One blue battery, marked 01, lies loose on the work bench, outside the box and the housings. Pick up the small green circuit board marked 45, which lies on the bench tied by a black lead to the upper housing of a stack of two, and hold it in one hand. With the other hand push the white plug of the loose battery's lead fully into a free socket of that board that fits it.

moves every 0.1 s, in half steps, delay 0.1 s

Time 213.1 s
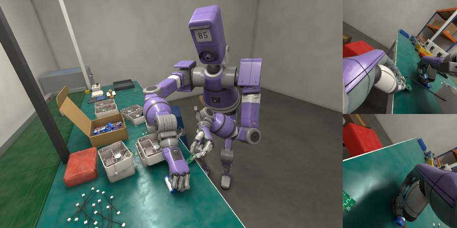C527 R493618346477595477552492415003t518534606i518560608m506543574r490540566e470571448 L512612383427537443438499579007t516458624i515425626m505446623r490460566e593636438

R500500498507482512500
R502500498507480516500
R502500498507482516500
R502500498507482514500
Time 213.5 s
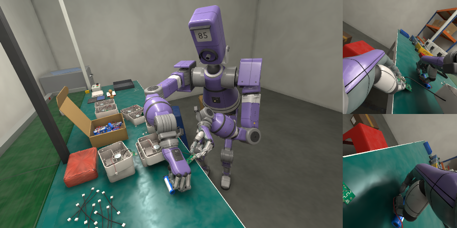C527 R493618346473594478560499420003t518534607i518560608m506543574r490540566e473571447 L512612383427537443438499579007t516458624i515425626m505446623r490460566e593636438

R504500496507482514500
R502500498505488510500
hold
hold
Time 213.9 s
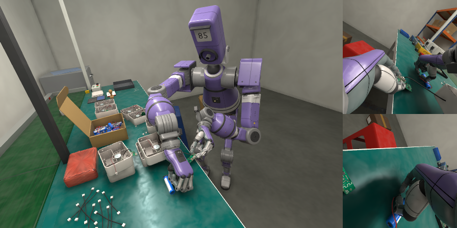C527 R493618346467592478569508428003t518534607i518560608m506543574r490540566e477570444 L512612383427537443438499579007t516458624i515425626m505446623r490460566e593636438

hold
hold
hold
hold
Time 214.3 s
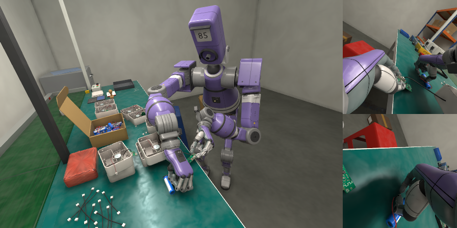C527 R493618346467592478569508428003t518534607i518560608m506543574r490540566e477570444 L512612383427537443438499579007t516458624i515425626m505446623r490460566e593636438

R500502496510502495500
R498502494518504493500
R500500494518504493500
R500498494516504495500
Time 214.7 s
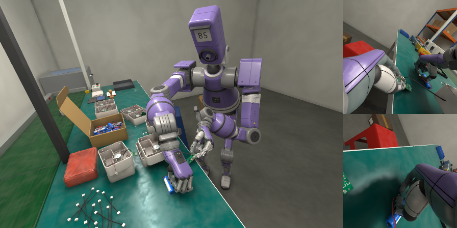C527 R493618345469594485568511428003t518534607i518560608m506543574r490540566e482570441 L512612383427537443438499579007t516458624i515425626m505446623r490460566e593636438

R500500498514504495500
R504502502508502495500e573490479
hold
hold
